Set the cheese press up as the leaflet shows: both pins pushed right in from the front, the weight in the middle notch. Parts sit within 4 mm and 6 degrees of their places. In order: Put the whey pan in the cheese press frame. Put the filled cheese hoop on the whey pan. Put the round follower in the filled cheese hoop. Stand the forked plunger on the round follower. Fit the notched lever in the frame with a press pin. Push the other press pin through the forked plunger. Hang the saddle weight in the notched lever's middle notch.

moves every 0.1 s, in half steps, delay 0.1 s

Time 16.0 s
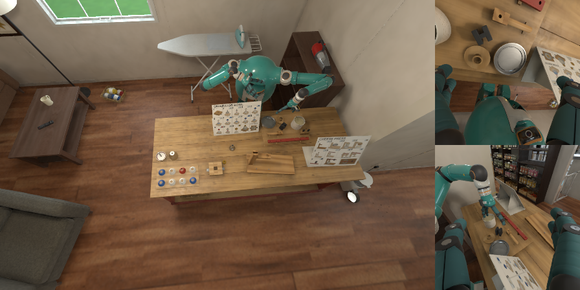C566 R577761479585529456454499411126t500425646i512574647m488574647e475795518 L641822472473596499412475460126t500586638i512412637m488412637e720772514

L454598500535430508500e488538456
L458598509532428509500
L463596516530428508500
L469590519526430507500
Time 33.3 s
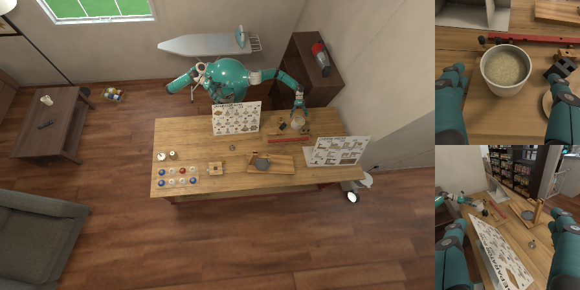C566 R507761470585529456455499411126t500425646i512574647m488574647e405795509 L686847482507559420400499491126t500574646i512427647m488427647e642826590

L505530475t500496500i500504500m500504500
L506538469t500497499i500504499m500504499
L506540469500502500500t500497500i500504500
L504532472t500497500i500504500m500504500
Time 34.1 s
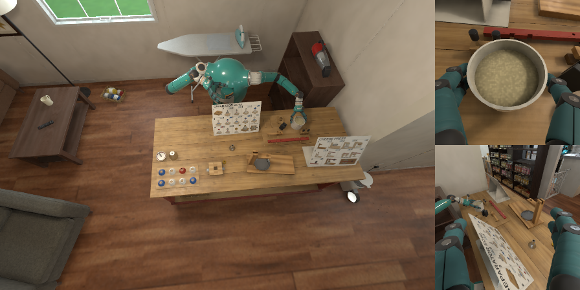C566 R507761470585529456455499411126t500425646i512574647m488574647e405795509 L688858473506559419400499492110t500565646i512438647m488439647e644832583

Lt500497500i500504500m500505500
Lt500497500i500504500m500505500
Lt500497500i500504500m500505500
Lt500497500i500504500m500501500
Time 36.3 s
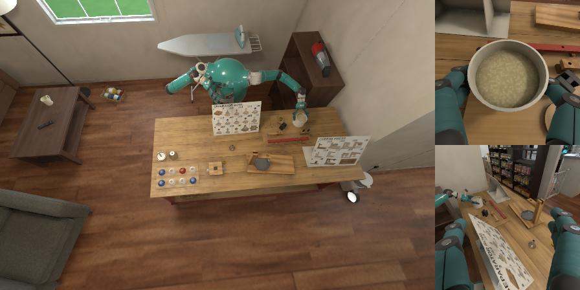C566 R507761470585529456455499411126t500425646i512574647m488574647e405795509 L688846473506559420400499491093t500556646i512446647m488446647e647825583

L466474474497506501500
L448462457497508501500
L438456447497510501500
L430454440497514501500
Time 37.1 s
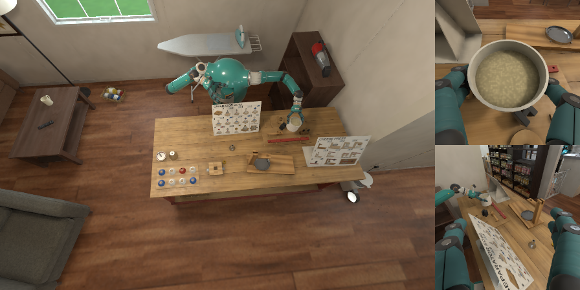C566 R507761470585529456455499411126t500425646i512574647m488574647e405795509 L664832452493557418400497506093t500556646i512446647m488446647e655820572

L428478428496514500500
L427486425497514501500
L427494425497512501500
L429502426498512499500e515478428
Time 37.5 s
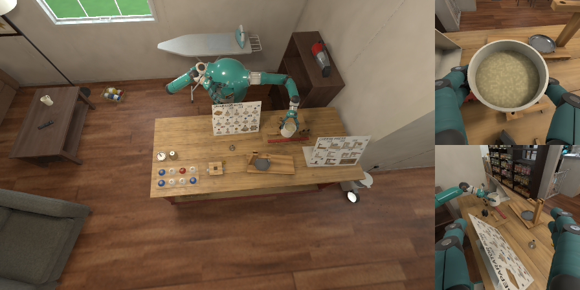C566 R507761470585529456455499411126t500425646i512574647m488574647e405795509 L647829436485555418401497517093t500556646i512446647m488446647e660816558

L429510426498512499500e512470422
L429516426498510499500e507472417
L428522428499508497500
L430524429501506498500
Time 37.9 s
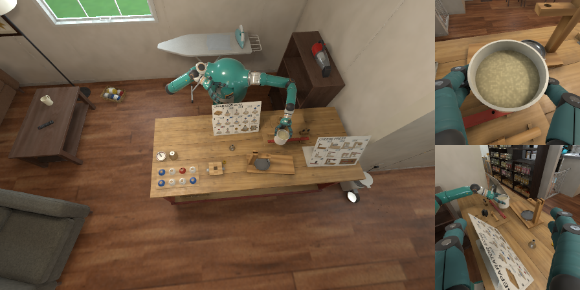C566 R507761471585529456455498411126t500425646i512574647m488574647e405795509 L632832419478554419403498524093t500556646i512446647m488446647e662811541

L428534432503506499500
L430532433501506498500
L431534439503504499500
L435534443503502499500
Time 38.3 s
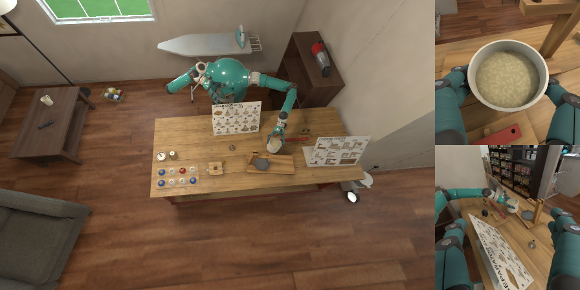C566 R507761470585529456455499411126t500425646i512574647m488574647e405795510 L616840405476556421404499529093t500556646i512446647m488446647e660805522

L440532448503502499500
L447528459503502499500
L458520469503502499500
L475510484
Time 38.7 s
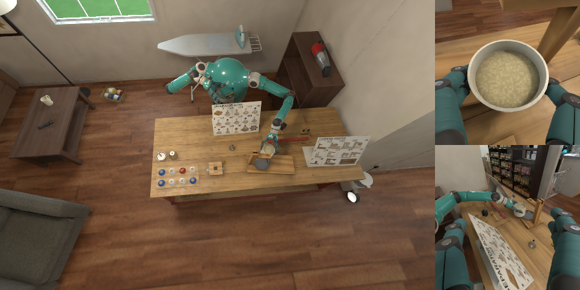C566 R507761470585530456455499411126t500425646i512574647m488574647e405795510 L605846395475558423405499530093t500556646i512446647m488446647e654810507

hold
hold
hold
L494498483
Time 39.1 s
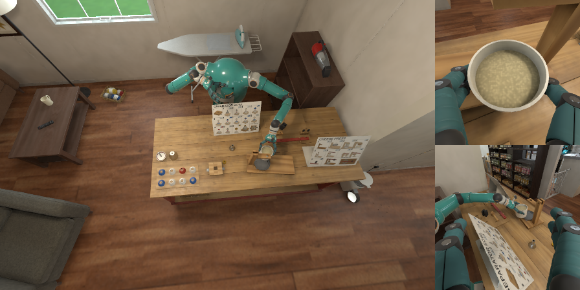C566 R507761470585529456455499411126t500425646i512574647m488574647e405795510 L602848393475559423405499530093t500556646i512446647m488446647e652813504

L487502465502500501500
L482504454
L482504454
L482502454
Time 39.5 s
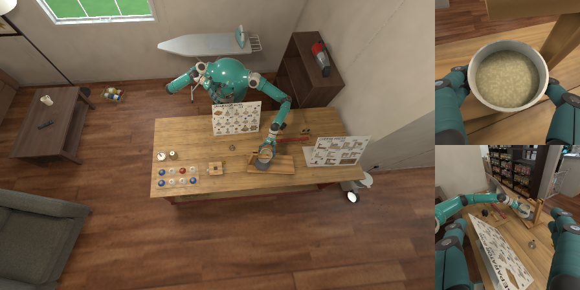C566 R507761470585529456455499411126t500425646i512574647m488574647e405795510 L599849385474560424405498530093t500556646i512446647m488446647e649816498

L483504456501500498500
L486510467
L492514482
L497518494
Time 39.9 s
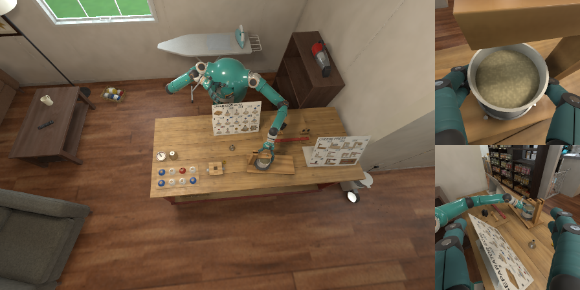C566 R507761470585529456455499411126t500425646i512574647m488574647e405795510 L596851377475560424405498530093t500556646i512446647m488446647e642820490

L500516500
L501510503
hold
hold
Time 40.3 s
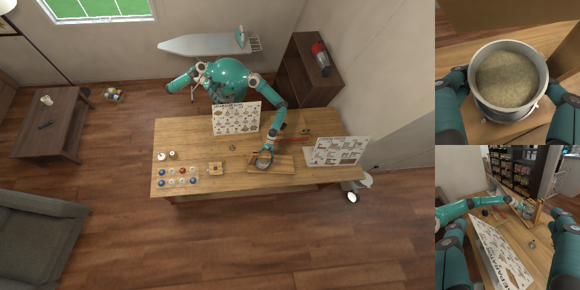C566 R507761470585529456455499411126t500425646i512574647m488574647e405795510 L596854376475560424405498530093t500556646i512446647m488446647e641822489

L503500502
L506500501
hold
hold
hold
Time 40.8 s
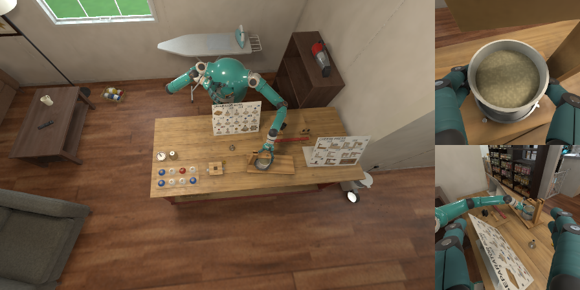C566 R507761470585529456455499411126t500425646i512574647m488574647e405795510 L596854376475560424405498530093t500556646i512447647m488446647e641822489

L502502501t500484500i500512500m500512500
Lt500499500i500500501m500500501
L499500502t500501500i500498500m500498500
Lt500502500i500497500m500497500
Lt500503500i500497500m500497500
L501498503t500507500i500492500m500493500
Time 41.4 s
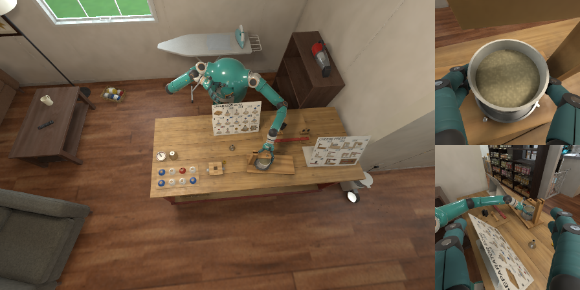C566 R507761470585529456455499411126t500425646i512574647m488574647e405795510 L596854376475560424405498530098t500559645i512444647m488444647e641822489

L504488514t500508500i500492500m500492500
L508476527t500505500
L511468538
L514462545
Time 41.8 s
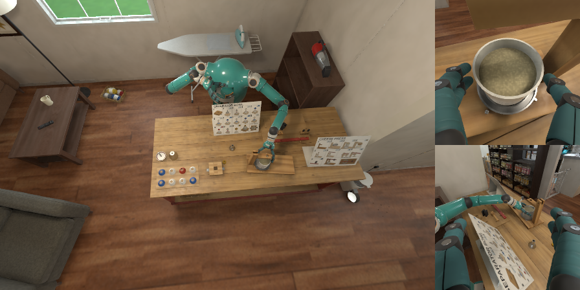C566 R507761470585529456455499411126t500425646i512574647m488574647e405795510 L598851380475560424405499530114t500566645i512436647m488436647e643820492

L517458551t500499500
L520456555
L517462548
L511470538
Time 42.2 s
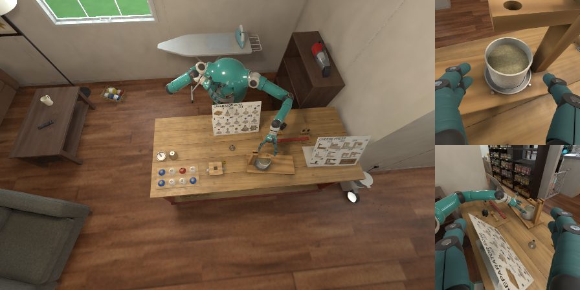C566 R507761470585529456455499411126t500425646i512574647m488574647e405795510 L602842392475560424405499530113t500566645i512436647m488436647e651811500

L504482521
hold
hold
hold
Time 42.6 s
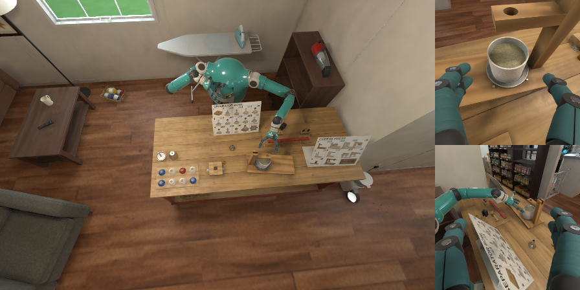C566 R507761470585529456455499411126t500425646i512574647m488574647e405795510 L602839395475560424405499530113t500566645i512436647m488436647e654805505

L506500522506494510500t500496500i500503500m500503500
L514498545510486519500t500488500i500511500m500511500
L524492568516480520500m500511500e523466554
L528486582521478516500t500491500i500510500m500511500e523476561
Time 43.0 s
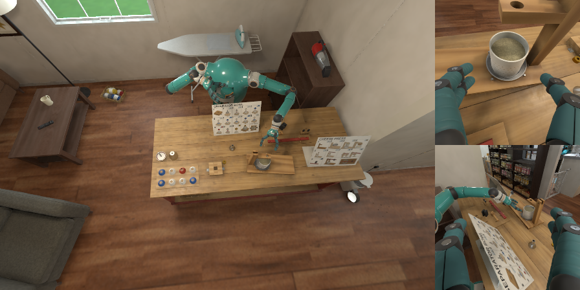C566 R507761470585529456455499411126t500425646i512574647m488574647e405795510 L605839402475562425403489523100t500558645i512442647m488442647e656802509

Re498500499 L533484589526478507500t500495500i500510500m500511500e519492561
L538482592527482497500t500496500i500511500m500511500
L542484592528488491500t500495500i500511500m500511500
L546484590527490485500t500493500i500509500m500505500
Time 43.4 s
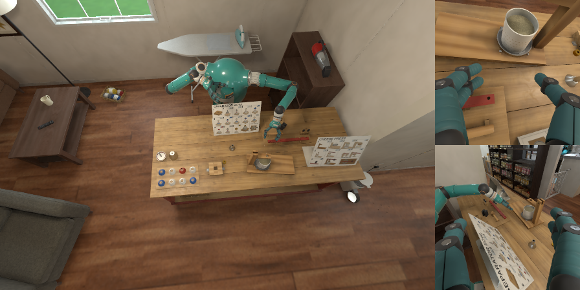C566 R507761470585529456455499411126t500425646i512574647m488574647e405795509 L611836419482572433402482508082t500552645i512452647m488453647e660800522

L549488589526494482500t500492500i500504500m500505500
L549494589526498482500t500491500i500504500
L550500590524502481500t500501500i500503499
L550506590522504485500t500491499i500511498m500511498
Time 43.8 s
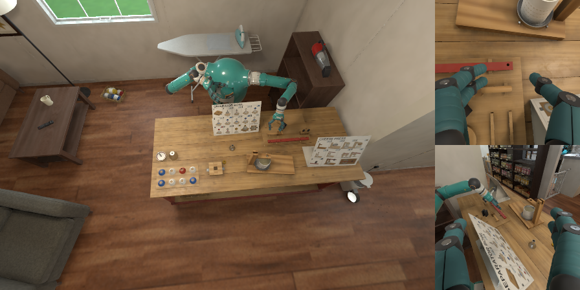C566 R507761470585529456455499411126t500425646i512574647m488574647e405795509 L622833439494584447400493501066t500543645i512460647m488460647e662803532

L551512588520506488500t500497500i500502500m500502500
L552520587518506489500t500487498i500507499m500507499
L552528587514508492500t500500501i500495501m500496501
L552534584512510495500t500502500
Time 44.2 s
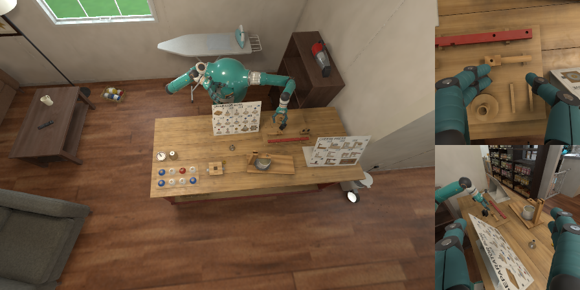C566 R507761470585529456455499411126t500425646i512574647m488574647e405795509 L633836458501591459400503504054t500537645i512466646m488466646e662809545

L553540582508510498500t500505501
L551544581505510503500
L547548576502508505500
L544550568501508507500
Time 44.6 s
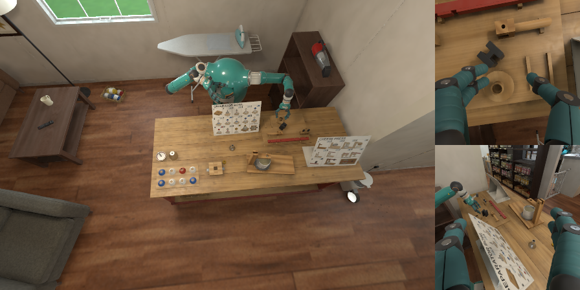C566 R507761470585529456455499411126t500425646i512574647m488574647e405795509 L644844476499593464401503512060t500539646i512462647m488463647e657819564

L536544555500506504500
L524532539500504504500
L512516520
hold
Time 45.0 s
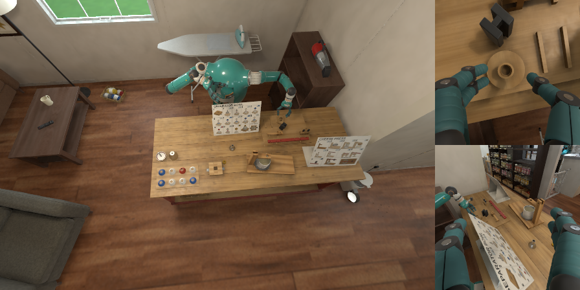C566 R507761471585529456455499411126t500425646i512574647m488574647e405795509 L652854488493593464401499517060t500539646i512462647m488463647e650825578

L500500500
L500500500
L500504500t500496500i500504500m500504500
L499518497t500495500i500505500m500505500
L501532494t500495500i500505500m500505500
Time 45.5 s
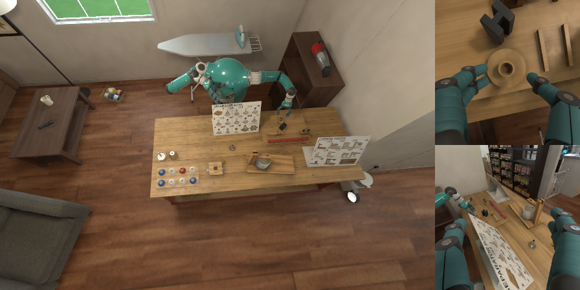C566 R507761470585529456455499411126t500425646i512574647m488574647e405795509 L652854489493593464401499517059t500539646i512462647m488463647e649826579

L500538491t500495500i500505500m500505500
L499538490498502499500t500495500i500505500m500506500
L499534493t500495500i500505500m500506500
L498526495t500495500i500506500m500506500
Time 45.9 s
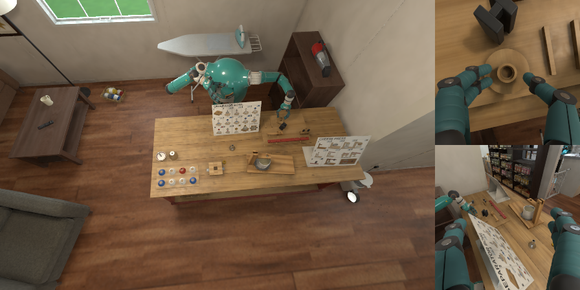C566 R507761470585529456455499411126t500425646i512574647m488574647e405795509 L652860487493593464401499517048t500533646i512468647m488468647e648829579

L500514496t500494500i500506500m500506500
Lt500494500i500506500m500506500
L500500500t500494500i500506500m500506500
Lt500494500i500506500m500506500
